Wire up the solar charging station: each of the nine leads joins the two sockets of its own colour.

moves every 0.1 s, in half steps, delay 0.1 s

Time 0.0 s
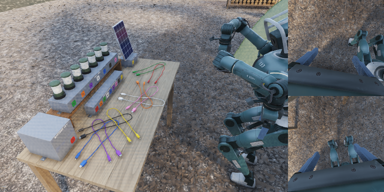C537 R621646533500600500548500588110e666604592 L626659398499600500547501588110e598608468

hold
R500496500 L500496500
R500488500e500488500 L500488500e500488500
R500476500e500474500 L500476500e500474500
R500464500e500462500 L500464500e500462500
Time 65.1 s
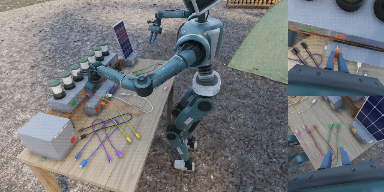C537 R512647636468588466427500568026e604601666 L413667483465593511531500595012e496622439

L492500503
hold
L499500502
L499500502
hold
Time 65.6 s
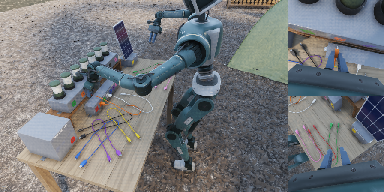C537 R512647636468588466427500568026e604601666 L412667484465593511530500595012e496622440

hold
hold
L495500502
L488500505
L480500508
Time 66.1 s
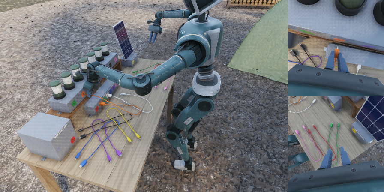C537 R512647636468588466427500568026e604601666 L411667484465593511531500595012e495622442

L478500509501500503500
L476498508
L476498508
L473498509501500503500
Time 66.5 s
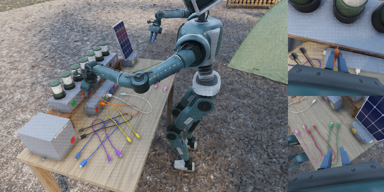C537 R512647636468588466427500568026e604601666 L406666486465593511530500595012e492621446

L472500510502502505500
L469500511
L473500509501500507500
L472500510
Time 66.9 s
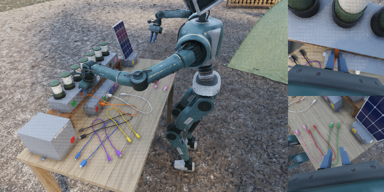C537 R513646636467588466427499568026e604601666 L405666486466593511531500595012e491621449

hold
hold
L473500509
L475500510
L481500506
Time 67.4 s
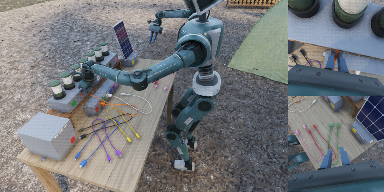C537 R513646636467588466427499568026e604601666 L404666486466593511531500595012e491621450

L489500503504500506500
L496500503503500504500
L504500500501500503500
hold
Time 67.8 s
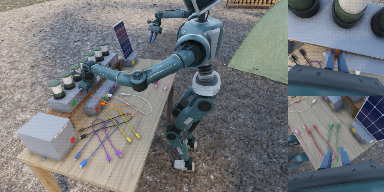C537 R512647636468588466427500568026e604601666 L404666486464593511531500595012e491621448

hold
hold
L498500504
L493500505
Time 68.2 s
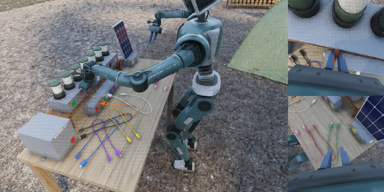C537 R512647636468588466427500568026e604601666 L404666486464593511531500595012e492621448

L496500503
L499502502500502500513
L500502500
hold
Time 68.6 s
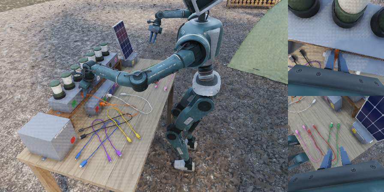C537 R512647636468588466427500568026e604601666 L404667486465593511531500595021e491621448

hold
hold
hold
L504492500
L510482498
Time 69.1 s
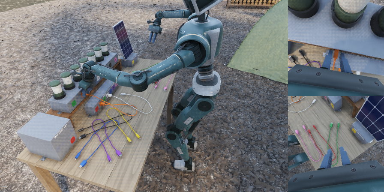C537 R512647636468588466427500568026e604601666 L405666486465593511531500595025e492621448

L521466495
L535458493500498500504
L558462496
L580476503501498498500e536490440
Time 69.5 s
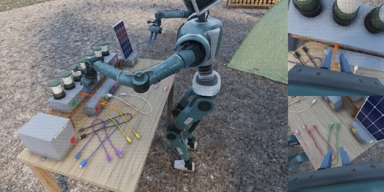C537 R512647636468588466427500568026e604601666 L412659485464593511530501595029e495620441

L597496512501496498500e541494438
L609512524501494498500e542500445
L611518541501494498500
L607514555501492498500
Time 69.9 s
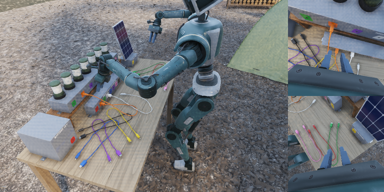C537 R512647636468588466427500568026e604601666 L433659490464593510527500596029e503619430

L601510570501490498500
L595510578501490498500
L583514583503490499500
L569526580501492498500
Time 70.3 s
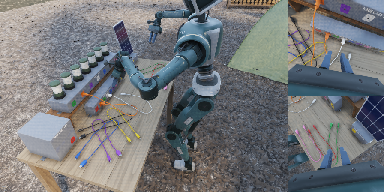C537 R512647636468588466427500568026e604601666 L452662505463593508520500598029e501623433

L541546577501492498500
L515566575500494500500e474538563
L499580567500494500500
L496582556500494500500
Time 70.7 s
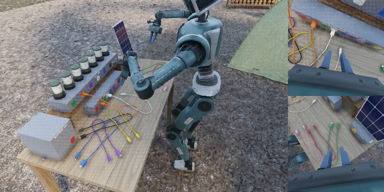C537 R512647636468588466427500568026e604601666 L457674521463593505515500599029e496631446

L501574541
L504558527502498501500
L507538513502498501500
L506520505
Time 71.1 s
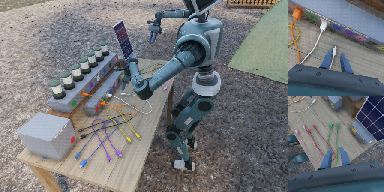C537 R512647636468588466427500568026e604601666 L458687527463593505512500599029e497638452

L503508504
hold
hold
hold
L499506497
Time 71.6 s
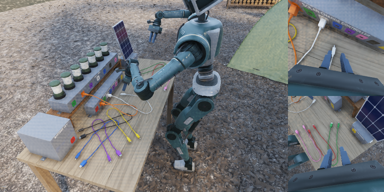C537 R512647636468588466427500568026e604601666 L458688527463593505512500599029e497638452

L498516495498498499500
L495534493
L494546495
L496546495
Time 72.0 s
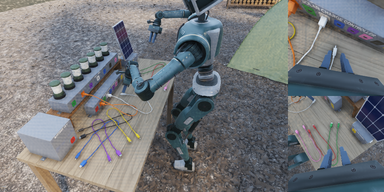C537 R512647636468588466427500568026e604601666 L457694526463593504511500599029e498640452

L497538496
L499524497
L500512500
L500506500
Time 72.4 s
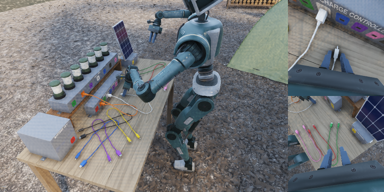C537 R512647636468588466427500568026e604601666 L457699526463593504511500599029e499642452

L500506500498498499500
L500506500498500499471
hold
hold
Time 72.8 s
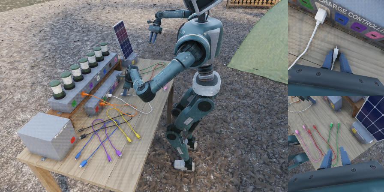C537 R512647636468588466427500568026e604601666 L457699527463593504511501599015e499642453

hold
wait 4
L500502496
L500494496
L501472498e493484496
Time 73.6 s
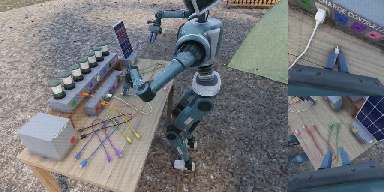C537 R512647636468588466427500568026e604601666 L457699526463593503511501599012e499642453

L499448502e487474495
L495428504
L489418503500502500500
L471414503500506500500
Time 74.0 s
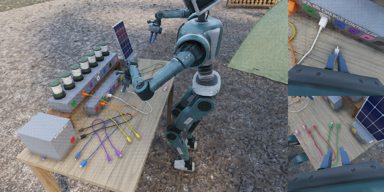C537 R512647636468588466427500568026e604601666 L456688526463593503511501599012e496637452

L453418505500510500500
L430426509500514500500
L418436512500518500500
L415452508500518500500
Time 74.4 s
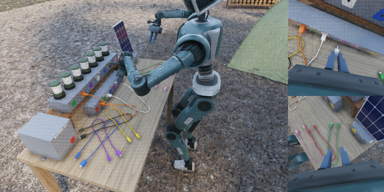C537 R512647636468588466427500568026e604601666 L445671528464593506520501598012e491629455

L423470505502516501500
L438490502500512500500
L453502500
L470506502499502502500
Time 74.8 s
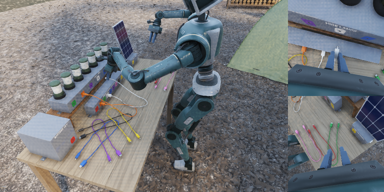C537 R512647636468588466427500568026e604601666 L431666529465593510530500595012e488626460

L480504503501502503500
L487502503
L490500502
hold
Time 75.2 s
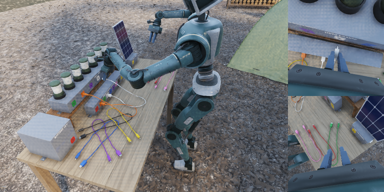C537 R512647636468588466427500568026e604601666 L427667529464593511531500595012e488626462

hold
L500500500
hold
hold
L495500502
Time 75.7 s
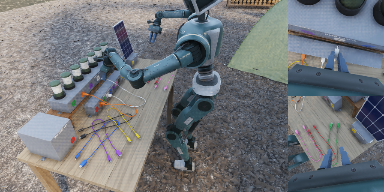C537 R512647636468588466427500568026e604601666 L426667529464593511531500595012e488626462

L488500505e495492511
L480500508e492488516
L478500509
L476500508500498500500
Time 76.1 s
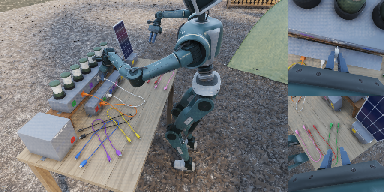C537 R512647636468588466427500568026e604601666 L423667531465593511531500595012e487624465

L476500508
L475498510501500503500
L470500510502502505500
L468500510503500508500
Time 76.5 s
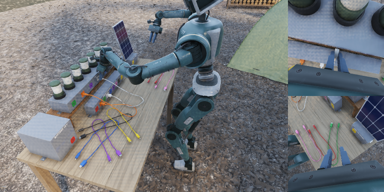C537 R513646636468588466427499568026e604601666 L420667532465593511530500595012e486624469

L470500510
L471500508
hold
hold
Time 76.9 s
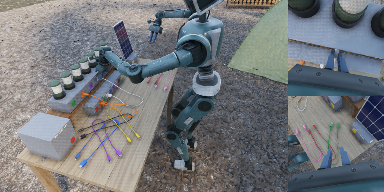C537 R513646636467588466427499568026e604601666 L419667532466593510530501595012e486623470

hold
L481500506
L489500503504500506500
L497500501503500504500
L503500499
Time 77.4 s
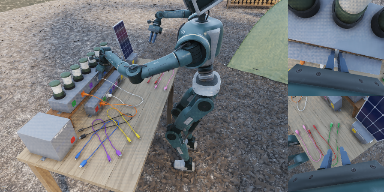C537 R512647636468588466427500568026e604601666 L419667532465593510530501595012e486624469

L504498500502500501500
hold
L504498500
hold
L503498499
L497500501
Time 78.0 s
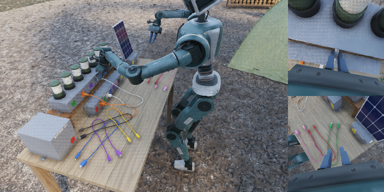C537 R512647636468588466427500568026e604601666 L419667532465593511530500595012e486624468

L492500503
L495500502
L498500499499500502513
L500500500
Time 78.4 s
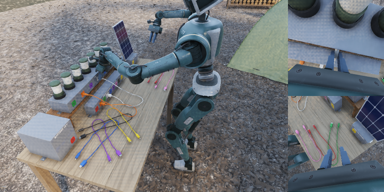C537 R512647636468588466427500568026e604601666 L419667532466593511530500595012e486624469

hold
hold
hold
hold
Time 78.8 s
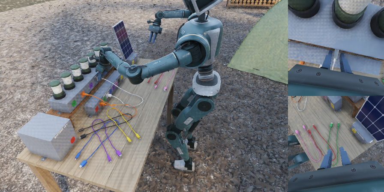C537 R512647636468588466427500568026e604601666 L419667532465593511530501595025e486624469

L504492497
L509482496
L523464490500498500500
L537454481500494500504
L555460463500486500500
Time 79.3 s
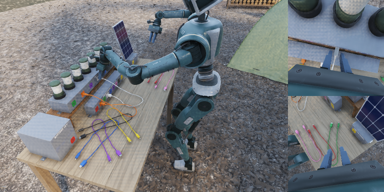C537 R512647636468588466427500568026e604601666 L422662530464593510529501596025e486622464

L573474445501476498500
L583496426501464498500e528504420
L584508411501452498500e534504416
L577518398501438498500
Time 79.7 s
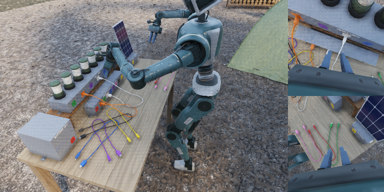C537 R512647636468588466427500568026e604601666 L437657518463593503510500600029e492623449

L567522388501428498500
L556524383499420497500
L553526379499416497500
L553524379498414499500
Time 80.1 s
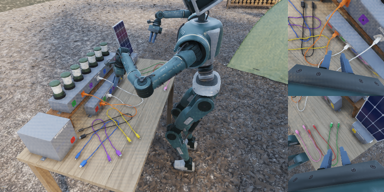C537 R512647636468588466427500568026e604601666 L451661495466593485459500591029e501624435

L556524378500414500500e551484436
L555524380500416500500
L555524380499416497500
L556524383499416497500
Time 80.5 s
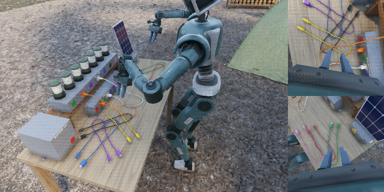C537 R512647636468588466427500568026e604601666 L462666470481593468414500551029e512621421

L555524384500414500500
L558528388500416500500
L558534392498420499500
L554548404498428499500
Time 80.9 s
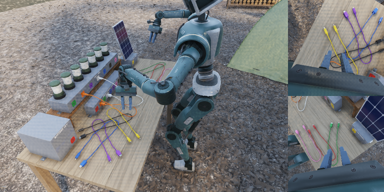C537 R512647636468588466427500568026e604601666 L474672446503593463400500493029e525611411

L549558417500436500500
L541560438500452500500
L528554458500466500500
L515540479500480500500
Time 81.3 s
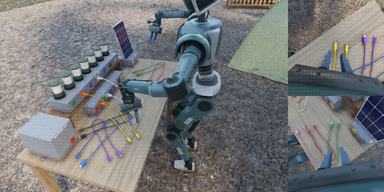C537 R512647636468588466427500568026e604601666 L484683431517593467411500454029e531605408

L507524490500490500500
L501510498500496500500
L500504500
hold
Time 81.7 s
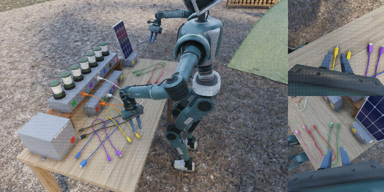C537 R512647636468588466427500568026e604601666 L485688429520593468415500447029e530606408

hold
L500508500
L499516497
L499532497500498500500
L497544496
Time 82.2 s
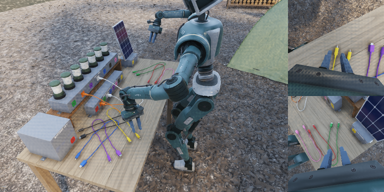C537 R512647636468588466427500568026e604601666 L485690429520593468415500447029e530608408

L499544497
L499536497
L500522500
L499512502
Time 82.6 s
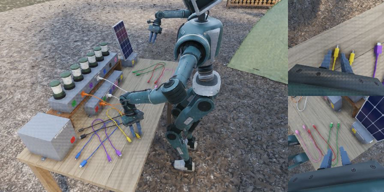C537 R512647636468588466427500568026e604601666 L485698428520593468416500446029e528612409

L500508500500500500500
L500508500500500500471
hold
hold
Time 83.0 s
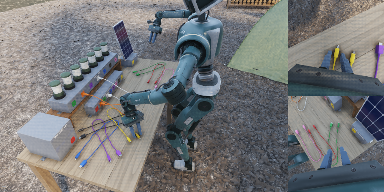C537 R512647636468588466427500568026e604601666 L485698428520593468416500446020e528612409

hold
hold
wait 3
L500502500
L500492500
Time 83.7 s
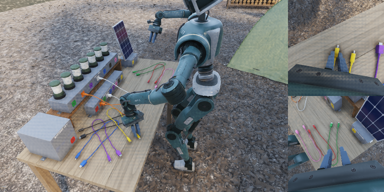C537 R512647636468588466427500568026e604601666 L485698428520593468416500446012e528612409

L500470500
L499444502
L498420508500504500500
L497408519500510500500
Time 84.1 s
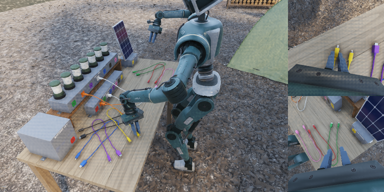C537 R512647636468588466427500568026e604601666 L485691429520593468416500446012e530607408

L493404535500518500500
L491408552498526499500
L489422569499534497500
L487440586501542498500
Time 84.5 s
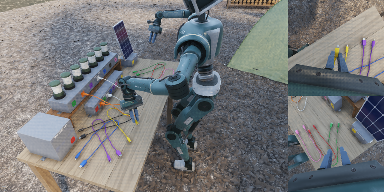C537 R512647636468588466427500568026e604601666 L483671437515593465408499460012e530605408

L486466601500550500500e450554528
L484484611500556500500e435562543
L483496617500558500500
L483500620500560500500e426554565
